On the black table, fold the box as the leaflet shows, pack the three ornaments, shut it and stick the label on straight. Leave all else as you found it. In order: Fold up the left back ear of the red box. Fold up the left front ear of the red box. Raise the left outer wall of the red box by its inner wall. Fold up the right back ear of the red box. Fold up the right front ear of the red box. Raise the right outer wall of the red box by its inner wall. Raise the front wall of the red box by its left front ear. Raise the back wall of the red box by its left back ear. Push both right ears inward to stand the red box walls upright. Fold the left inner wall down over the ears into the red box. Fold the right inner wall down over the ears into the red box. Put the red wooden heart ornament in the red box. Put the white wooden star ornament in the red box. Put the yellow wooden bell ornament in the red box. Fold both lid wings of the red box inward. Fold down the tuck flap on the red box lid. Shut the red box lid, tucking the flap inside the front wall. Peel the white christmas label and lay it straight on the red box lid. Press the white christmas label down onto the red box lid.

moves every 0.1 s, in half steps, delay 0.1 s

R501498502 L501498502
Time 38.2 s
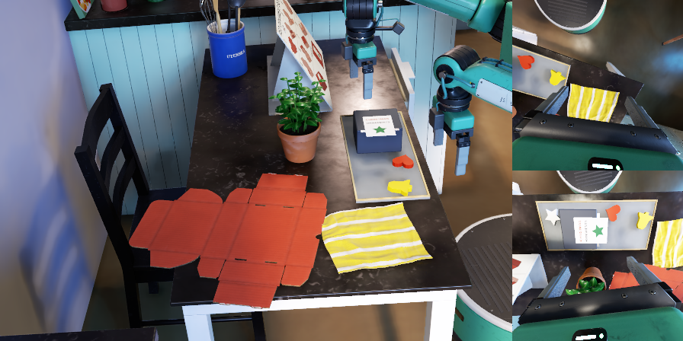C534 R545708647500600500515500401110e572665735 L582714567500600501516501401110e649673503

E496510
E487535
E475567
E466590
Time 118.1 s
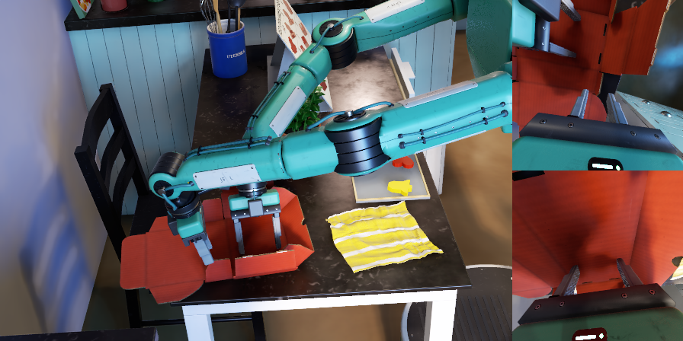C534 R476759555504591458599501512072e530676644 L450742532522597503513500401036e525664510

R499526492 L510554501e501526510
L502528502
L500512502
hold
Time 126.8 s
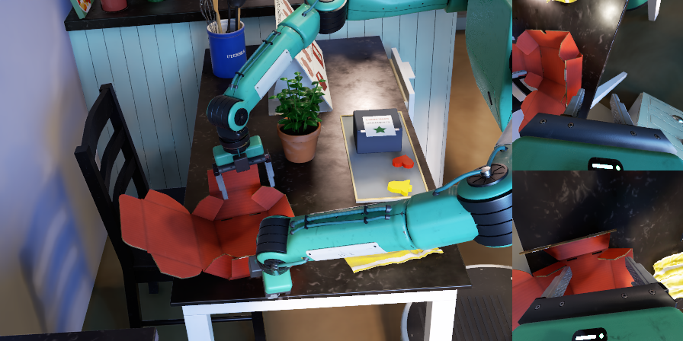C534 R471742590512599502598488514103e527655651 L481740507488586549512550414050e568655450

R475476506500490500500
R458482502
R451496499
R469510498
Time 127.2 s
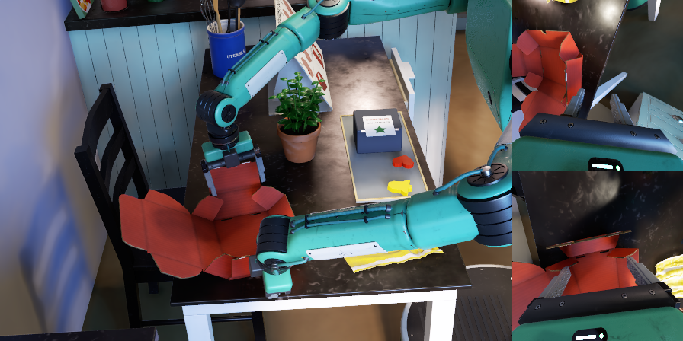C534 R462739590512599503597487519108e528659643 L481740507488586549512550414050e568655450

R492518501
R507516503
R513514504
R525514507
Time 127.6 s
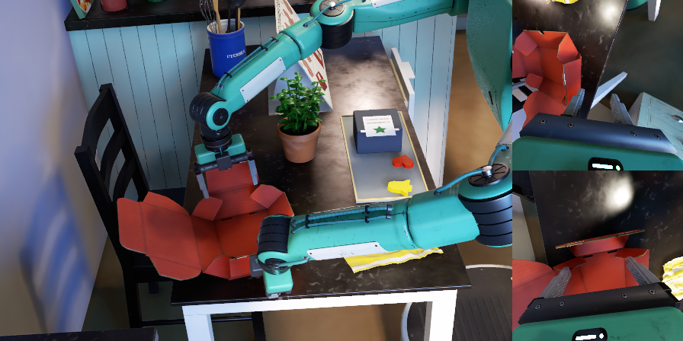C534 R461740590510599502598490519108e528660641 L482740507488586549512550414050e568655450

R538516509e496490529
R531516508
hold
hold
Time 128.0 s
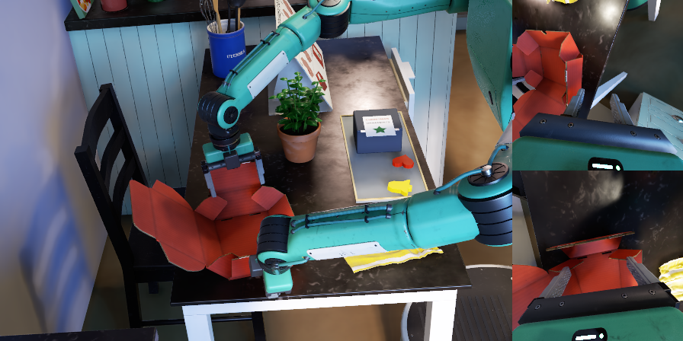C534 R465740591509600502598490519108e527657647 L482740507488586549512550414050e568655450

hold
R510516503500498500500
R511520505499498506500
R509526505497500510500
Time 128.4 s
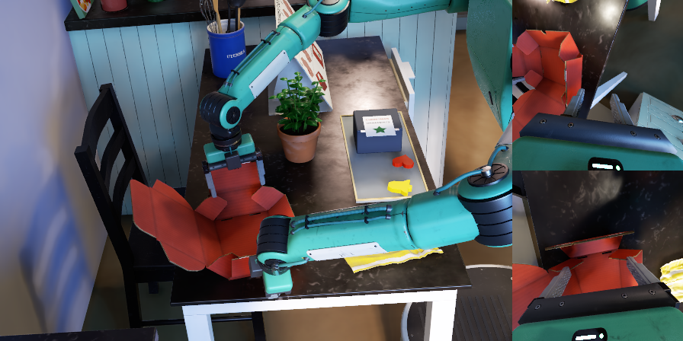C534 R465741591505600502598495519108e527655650 L482740507488586549512550414050e568655450

R507532503497500510500
R507532503
R506534499500500498486
R506538499
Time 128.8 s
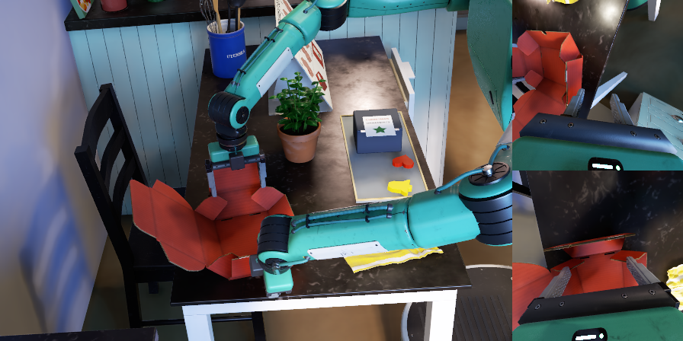C534 R465741591500600501598500519102e527654652 L482739507488586549512550414050e568655450

R506540499500500500472
R506542499
R506540499498498500480
R506544499
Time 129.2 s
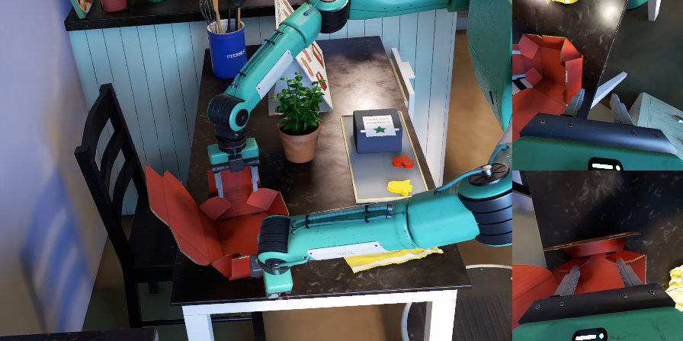C534 R464744590500600500598500519050e527656651 L482740507488586549512550414050e568655450

R506540499500500500479
R506546499
R506540499500500498482
hold
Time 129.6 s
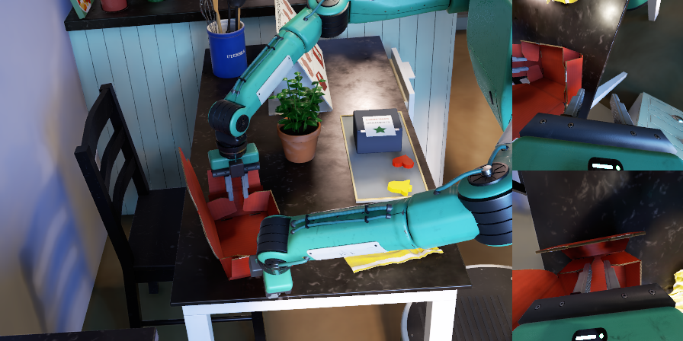C534 R464747590499600501598500519013e527658650 L482740507488586549512550414050e568655450

hold
hold
hold
hold
L493520523500494500500
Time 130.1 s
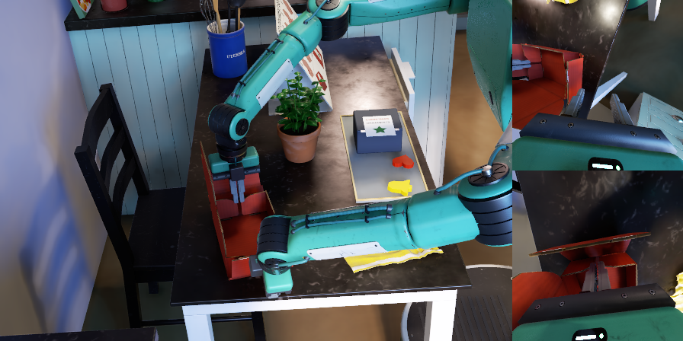C534 R464748590500600501598500519003e527660650 L482740507488586549512550414050e568655450

L486536544500488500500
L486516557
L488482558e471486520
L490472560
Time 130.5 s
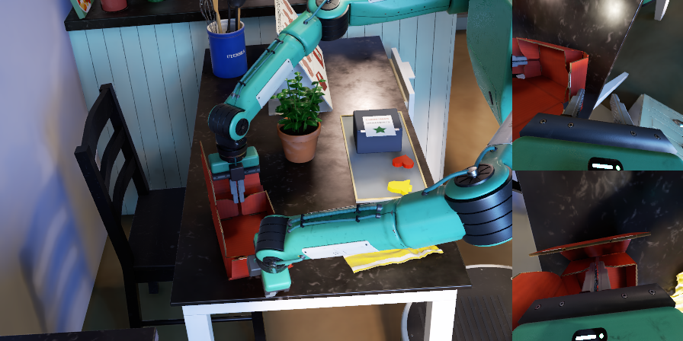C534 R464748590500600501598500519003e527659650 L479744515486586548516550415050e564657453

L491480562
L489492564
L489500562
L492504544498500500500
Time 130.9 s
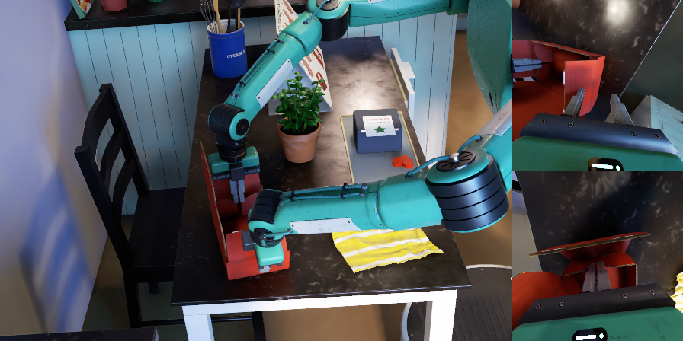C534 R464748590500600501598500519003e527660650 L476740530485586548516550415050e556654460

L496508527496498499500
L497512523494500499500e475492524
L496518527492500499500
L494528531490498503500
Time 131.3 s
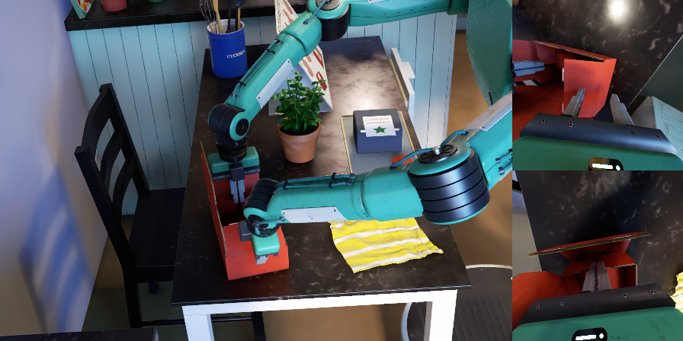C534 R464748590500600501598500519003e527659649 L475742536486588545517547413050e551652464

L494538529487494510500
L492534515480492515500
L490526503470492518500e474488530
L485520496466492519497e481502523
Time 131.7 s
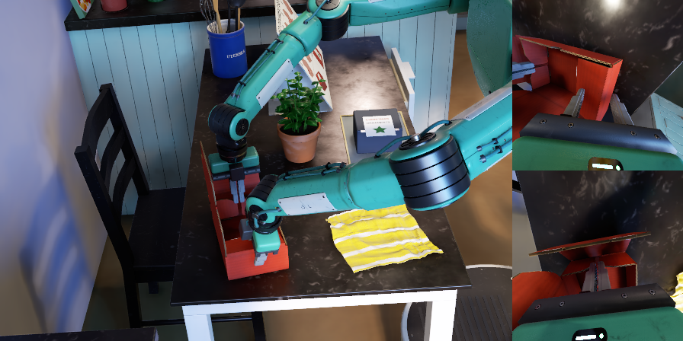C534 R464748590500600500598500519003e527660649 L473749540477592533517537409050e545650470

L485518492469490521500e481510523
L482512488469492523495e486518516
Re503516495 L480510489471494524488e488526516
L478510487471494526500
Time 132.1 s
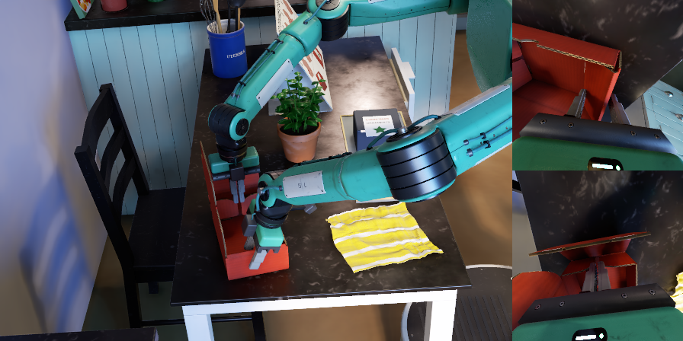C534 R464748590500600500598500519003e527660650 L471752539463592512518520404043e543652473

L478508485472496528490
L478504487474498528500
L478502487474498528491
L482504490477500523500
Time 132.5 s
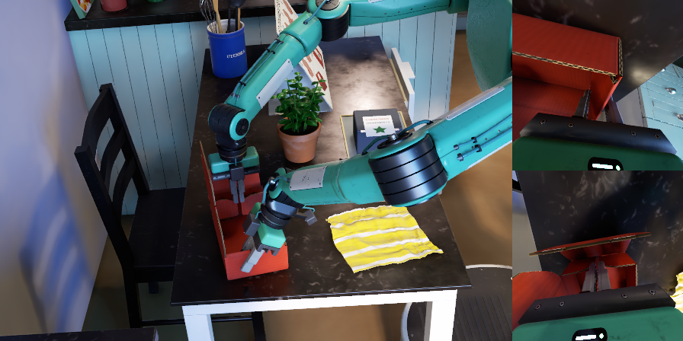C534 R464748590500600500598500519003e527660650 L465753536443582491519502402019e540657478

L488506490482500517500
L493506491489500508500
R507520503
L499504494498498500490
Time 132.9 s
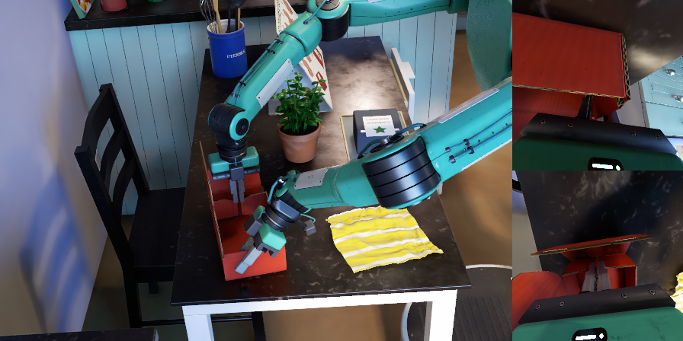C534 R464748590500600500598500519004e527660649 L464754535435574483518494402019e539659480

L499504494498498500490
L499502496496498501492
L499502496496498499492
L499502496496498499492
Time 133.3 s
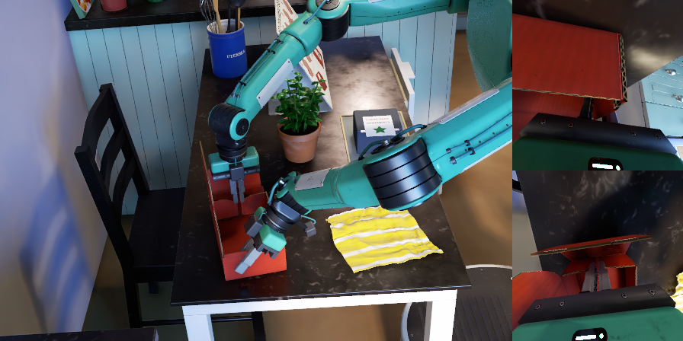C534 R464748590500600500598500519004e527660650 L464754535435574484518494402014e539659479

hold
hold
hold
hold
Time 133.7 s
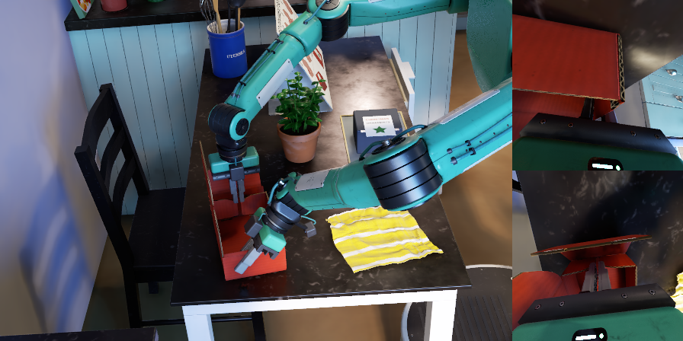C534 R464748590500600500598500519004e527660650 L464754534435574485517495402012e539659479

L500500498496496501500
hold
hold
hold
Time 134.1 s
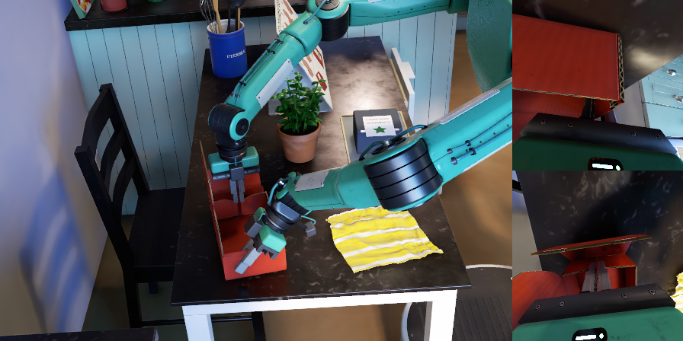C534 R464748590500600500598500519004e527660650 L464754534435575485518495402011e539659479

hold
hold
hold
hold
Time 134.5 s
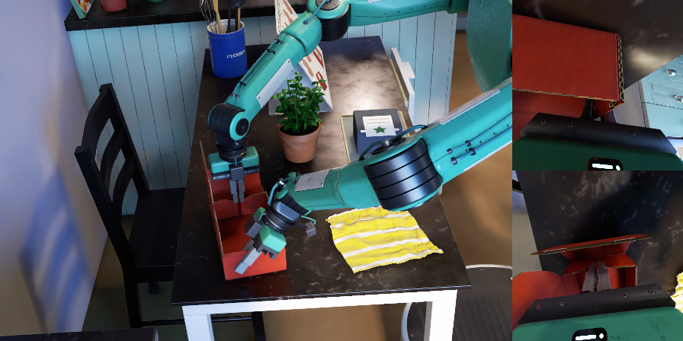C534 R464748590500600501598500519004e527660650 L464754534435575484518495402010e539659479

hold
hold
L498500500
hold
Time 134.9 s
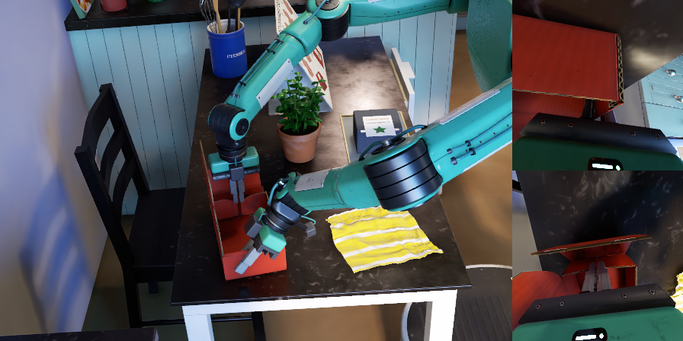C534 R464748590500600501598500519004e527660650 L464754534435575484518495402010e539659479

hold
R513486508498504498540e495482511
R520456513497510496540e496458527 L498502500e491496511
R520448511495520495540 L500506500
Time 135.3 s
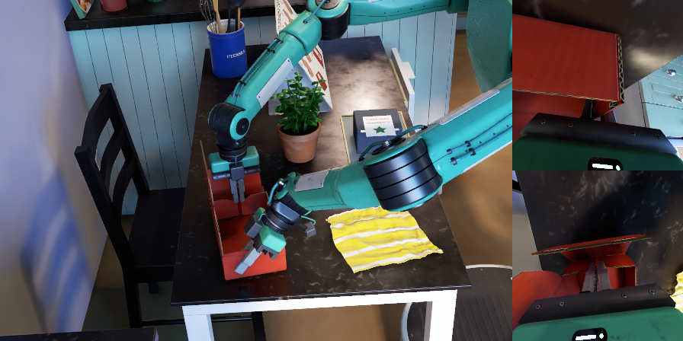C534 R465747590500600500598500518007e527658651 L463755534435575485518495402010e539660479

R515458508493530491523 L504514499496498499490
R511468507490534489500 L504522499
R507472505492534489500 L504530499
R503476508492534489500 L504538499494498499500
